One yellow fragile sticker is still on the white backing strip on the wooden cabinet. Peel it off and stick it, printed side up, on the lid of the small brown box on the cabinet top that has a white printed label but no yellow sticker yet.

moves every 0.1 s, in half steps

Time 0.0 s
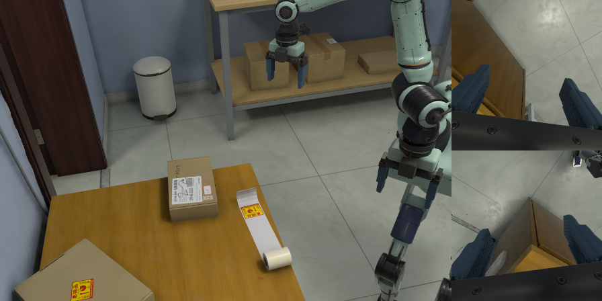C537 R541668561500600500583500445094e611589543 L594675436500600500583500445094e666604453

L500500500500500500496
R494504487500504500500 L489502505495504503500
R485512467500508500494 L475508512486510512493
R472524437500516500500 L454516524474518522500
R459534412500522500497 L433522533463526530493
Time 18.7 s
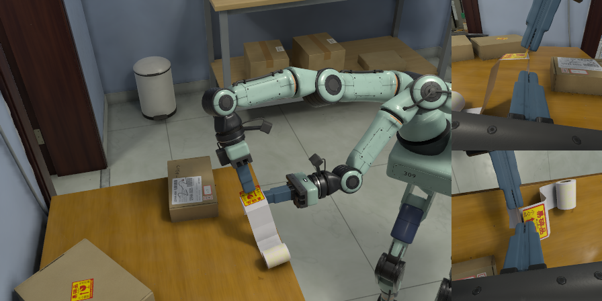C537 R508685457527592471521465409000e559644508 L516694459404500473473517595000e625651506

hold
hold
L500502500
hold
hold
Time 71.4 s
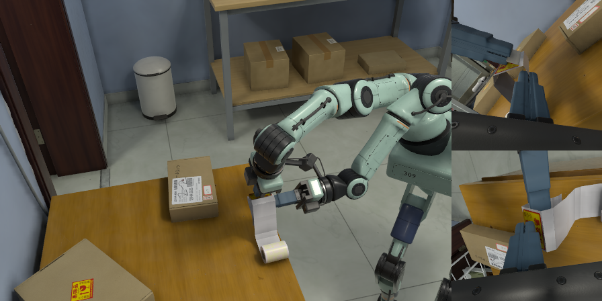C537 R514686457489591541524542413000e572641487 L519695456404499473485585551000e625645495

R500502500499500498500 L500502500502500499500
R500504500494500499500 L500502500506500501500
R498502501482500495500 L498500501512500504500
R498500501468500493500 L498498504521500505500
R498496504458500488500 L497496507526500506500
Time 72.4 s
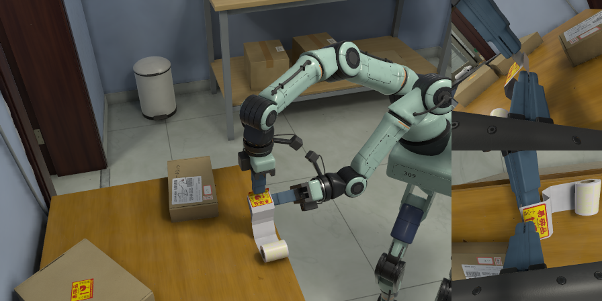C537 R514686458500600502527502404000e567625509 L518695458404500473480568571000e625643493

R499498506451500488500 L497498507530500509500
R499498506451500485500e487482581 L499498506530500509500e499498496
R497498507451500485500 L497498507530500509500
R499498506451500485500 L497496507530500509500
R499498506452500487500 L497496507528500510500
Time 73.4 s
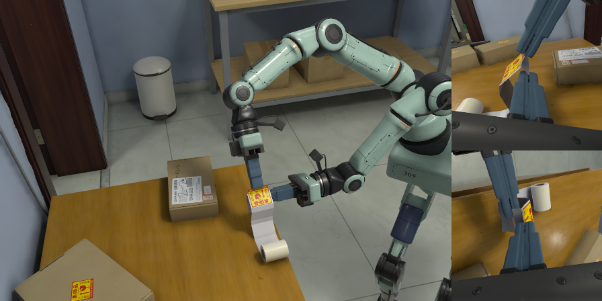C537 R513685460517578439521437425000e563622537 L517694461404500473474532591000e626641490

R499502506456500489500 L497496507526500509500
R499500506464500490500 L498496504522500507500
R498500504476500492500
R499500503 L498498501
hold
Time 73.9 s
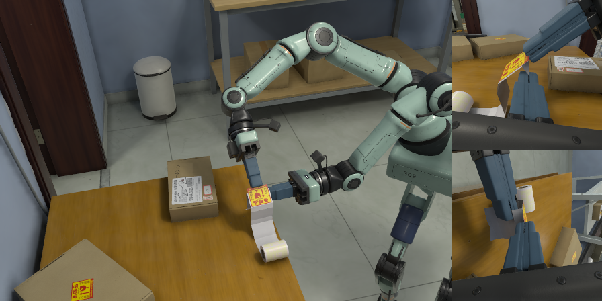C537 R513685461521560423516420442000e560628545 L517693462404500473474518595000e626641488

hold
hold
L500500500
hold
hold
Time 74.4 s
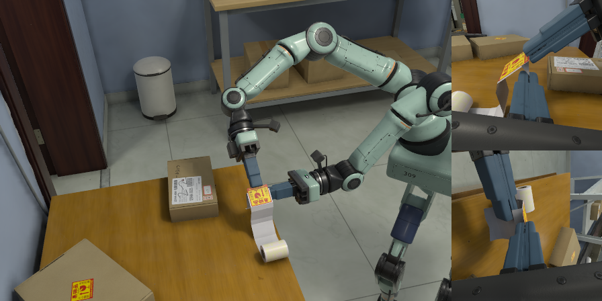C537 R513685461522560423516420442000e560628546 L517693462404500473474518595000e626641489

hold
R500500500500500500510
R500500500500500500507
hold
R500500500
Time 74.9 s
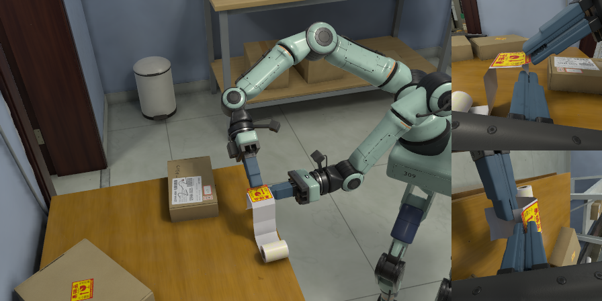C537 R513685461521560423516420442005e560628546 L517693462404500473473518595000e626641489

hold
R501502497
R502504496
R501504494
R501504494
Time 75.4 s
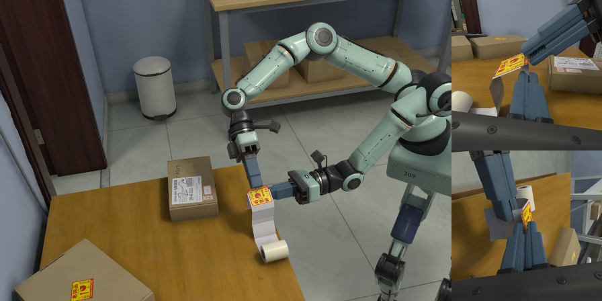C537 R513686460521560423516420442005e560628545 L517693462404500473473518595000e626641489

R502504496
hold
hold
hold
hold
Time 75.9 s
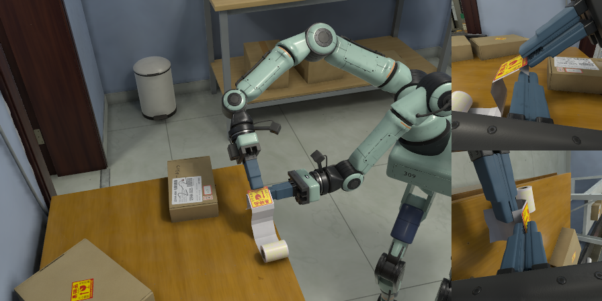C537 R513686460522560423516420442005e560629545 L517693462404500473473518595000e626641489

hold
hold
hold
hold
hold
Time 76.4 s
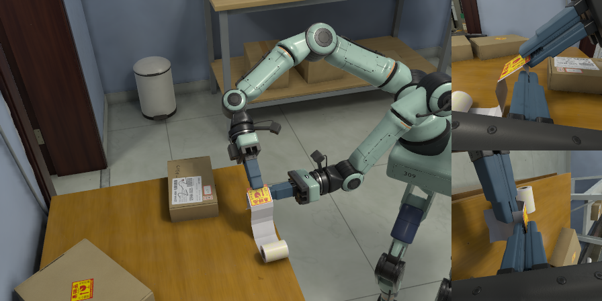C537 R513686460522560423516420442005e560628545 L517693462404500473473518595000e626641489

hold
hold
R500500500500500500495
hold
hold
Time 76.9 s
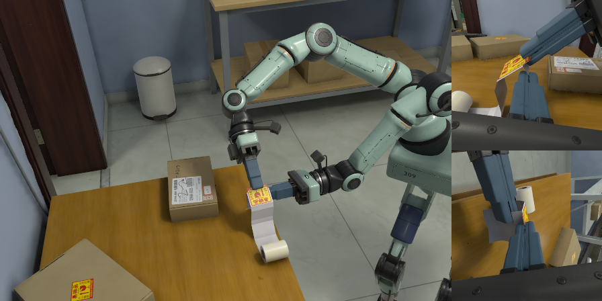C537 R513686460522560423516420442000e560628545 L517693462404500473473518595000e626641489

hold
hold
hold
R500504500 L500504500
R501508497 L500510500
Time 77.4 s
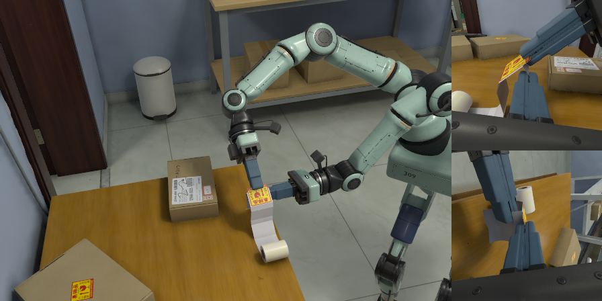C537 R513687460521560423516420442000e560629545 L517693462404500473473518595000e626641489

R501514497 L499516498
R501518494 L499518498
R501518494 L502520499
R501516494 L502518499
R502512496 L502516499
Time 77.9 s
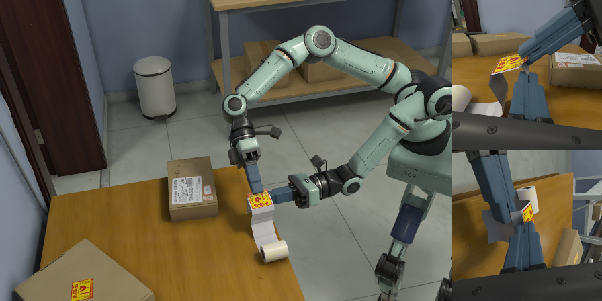C537 R514690459521560423516420442000e559630545 L517697461404500473473518595000e625643488

R501508494
R503502493 L500506500
R502498492
R503494491
R502492489500500500500
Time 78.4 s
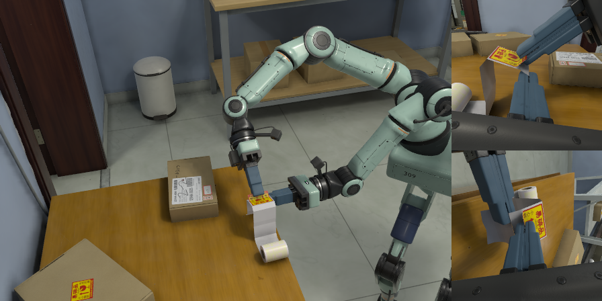C537 R514690458521560423516420442000e559630544 L517698461404499473473518595000e625644488

R504490488
hold
hold
R503492491
hold
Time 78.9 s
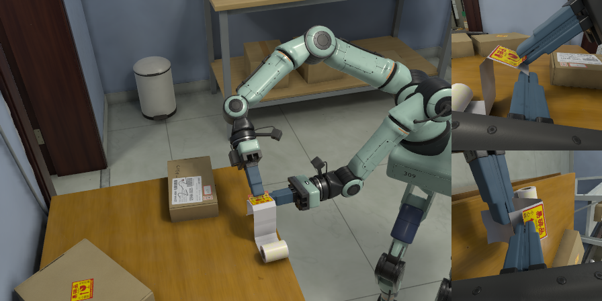C537 R514690458521561424517421441000e559630544 L517697460404499472473517595000e625644488

hold
hold
hold
R505492489
R505490487
R506488484
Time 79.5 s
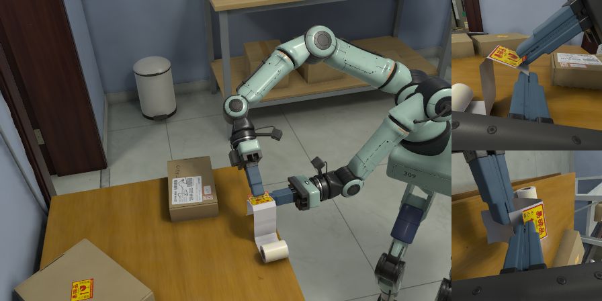C537 R514690457521561424517421441000e559630544 L517697460404499472472517595000e625644488

R505488482 L498508508501502497500
hold
hold
hold
hold
R506488484
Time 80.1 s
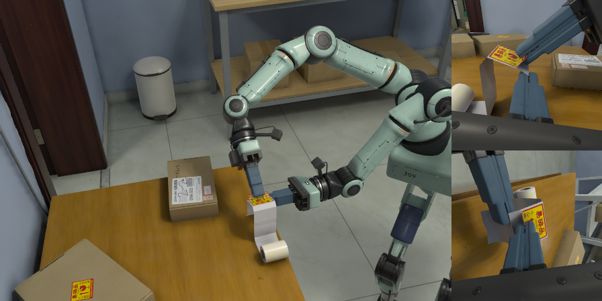C537 R514690457521562424517421441000e559630543 L517697460404498472472517594000e625644488

R506486481
R507484478
R509482477
hold
hold
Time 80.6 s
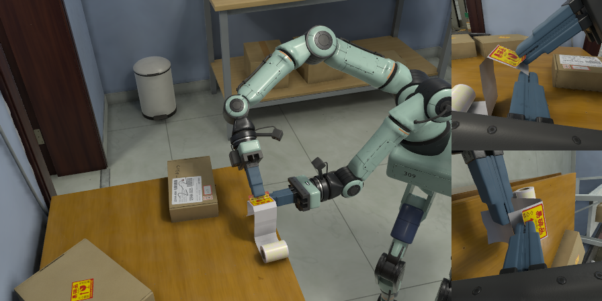C537 R514689456521562425517422440001e559629542 L517696459404498471471517594000e625644488

L498512518
hold
hold
R505488487
R504492492
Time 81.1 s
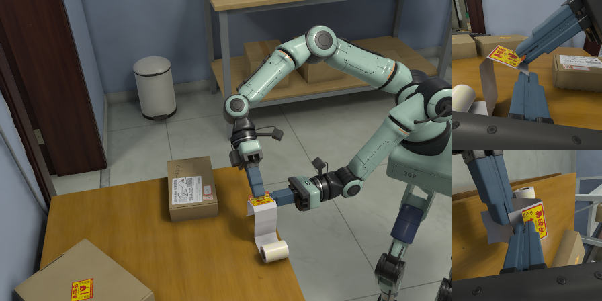C537 R514689456521563425517422440001e559629542 L517696459404498471471517594000e625644488

R502496496
R502498499
R501500502
R499500503
R501502504
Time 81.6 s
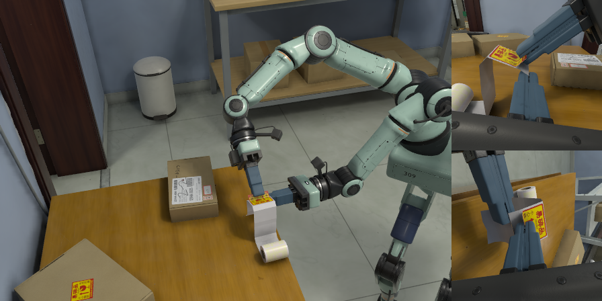C537 R514690457521562424517421441000e559630543 L517697460404499472472517595000e625644488

R500504507
R498504508
R498506511
hold
hold
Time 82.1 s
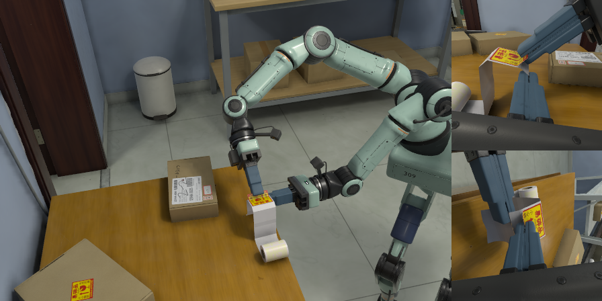C537 R514691459521560423516420442000e559630545 L517698461404500473473517595000e625645488

hold
hold
hold
hold
hold
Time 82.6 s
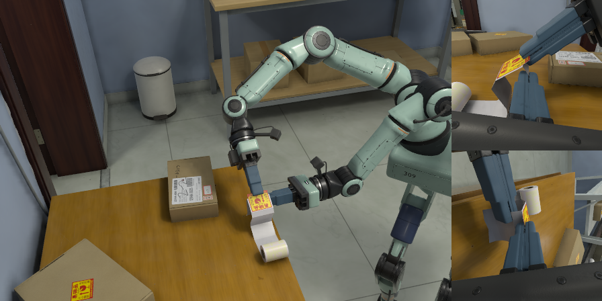C537 R514691459521560423516420442000e559631545 L517698461404500473473517595000e625644488

hold
hold
hold
hold
hold
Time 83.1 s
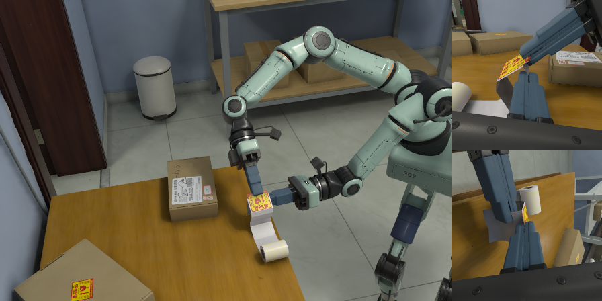C537 R514691459521560423516420442000e559631545 L517698461404500473473517595000e625644488

hold
R500500500509500503500
R500498500521500505500
R501496497533500509500
R501496497542500512500 L501502497
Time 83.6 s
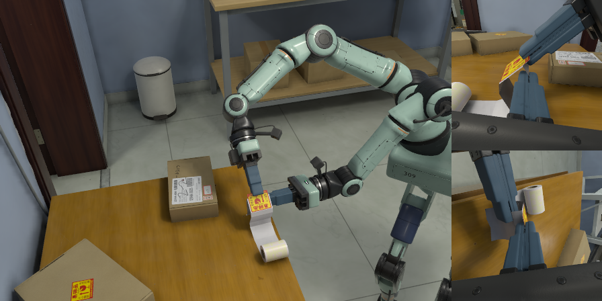C537 R514691459520567428518426436000e560628542 L517698461404500473473517595000e625644488

R501496497548500513500
R502494499551500514500 L501502497
R500494500551500514500
R500494500552500513500 L501502497e499502506
R499494498553500514500
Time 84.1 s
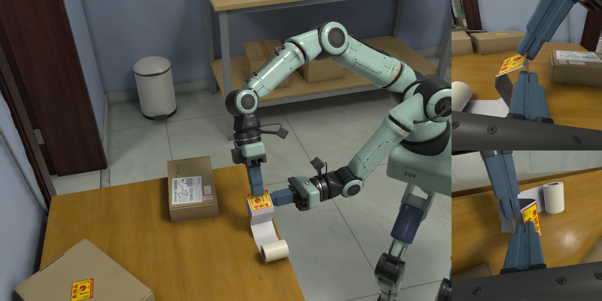C537 R514690459513588455524453415000e564622530 L517698461404500473473517595000e625645488

R501496497553500514500
R501498497552500516500
R501498497552500516500 L501502497
R502498499552500516500
R501498497552502516500
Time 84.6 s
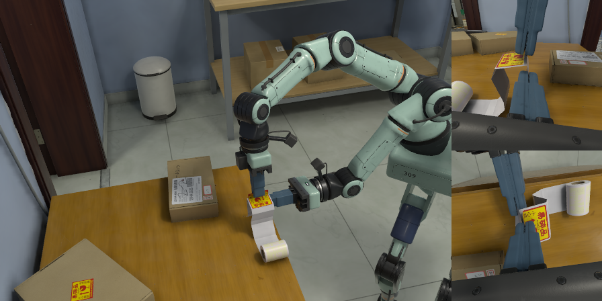C537 R514690459503599489527489404000e566623516 L517698460404500473473517595000e625645489

R501498497552500516500
R501498497552500516500 L501502497
R499500498552500516500 Le499502506
R500500500551500514500
R500500500545500513500
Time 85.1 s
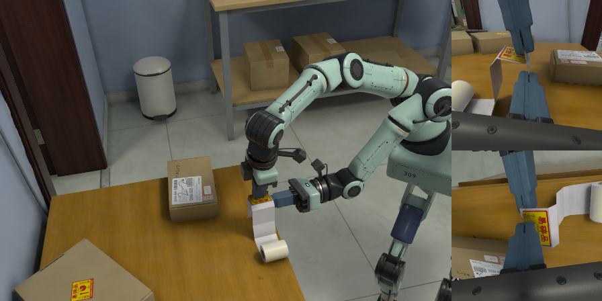C537 R514690458493597524526525407000e569631499 L517699460404500473473517595000e625645489

R502500499538500510500
R502500499526500506500
hold
hold
R500498500501500502500
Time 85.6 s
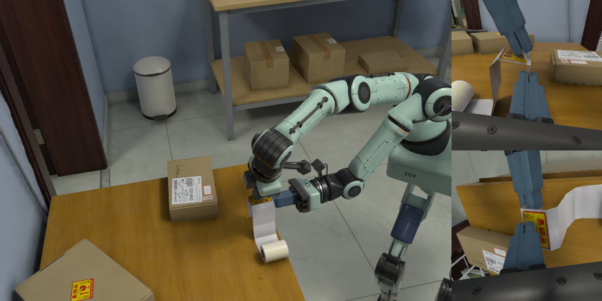C537 R514690458489591541525542413000e571639490 L517699460404500473473517595000e625645489

hold
hold
hold
hold
hold
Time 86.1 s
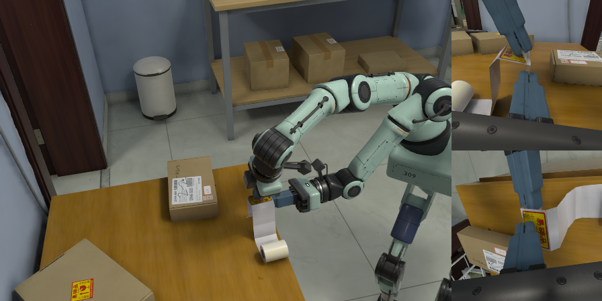C537 R514690458489591540524542413000e571639490 L517699460404500473473517595000e625645489

R500500500
hold
hold
R500498500
R499494503
